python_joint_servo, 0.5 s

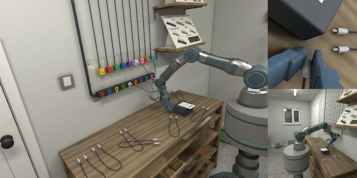R joints -5 67 72 13 70 -16, 580 100 30, -48 16 -86, -17 95 28, 11. Torso joints 247. Base. Camera -103 1182 716, 67 -66 -35, -72 -68 -9
arm.servo_j([-0.088, 1.161, 1.248, 0.220, 1.230, -0.287])
arm.gripper.move(0.011)
torso.move(0.247)
base.move(0.000, 0.000, 0.000)

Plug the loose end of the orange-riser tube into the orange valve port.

arm.servo_j([-0.086, 1.136, 1.248, 0.217, 1.255, -0.282])
arm.gripper.move(0.000)
